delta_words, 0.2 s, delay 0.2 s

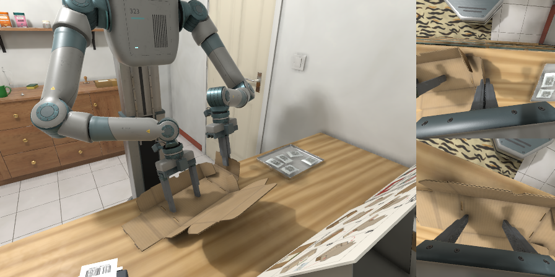R -67 550 612, 21 95 -22, 71 0 70, 99. L 85 484 762, 17 97 -19, 71 1 70, 2. Base. Camera 567, 1 45 89, 100 -2 0

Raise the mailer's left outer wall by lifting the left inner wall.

R left 2 down 12 near 2 tipaway 0 open 1 L left 36 up 26 near 37 tipaway 0 close 2 B500500500
